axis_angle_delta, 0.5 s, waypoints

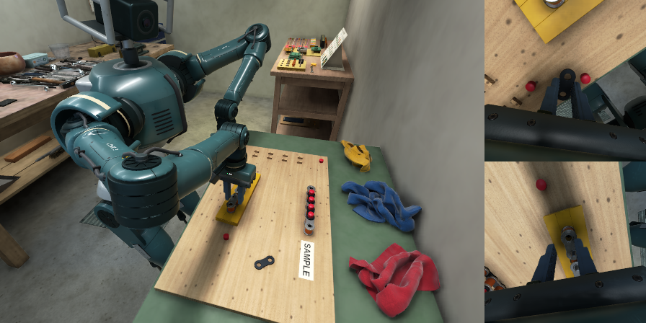R 348 -110 932, 0 0 -100, -99 16 0, 30. L 262 104 896, 0 0 -100, -80 -60 0, 20. Base. Camera 492 -609 1444, -19 78 -59, 97 24 1

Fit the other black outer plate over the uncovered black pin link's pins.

right position: 7.4 -8.8 -0.6; rotation: 0.01 0.00 -1.00 19.3; gripper: 3.2
left position: 5.7 -7.1 4.9; rotation: 0.01 0.00 -1.00 20.4; gripper: 0.0
base: 0.0 0.0 0.0
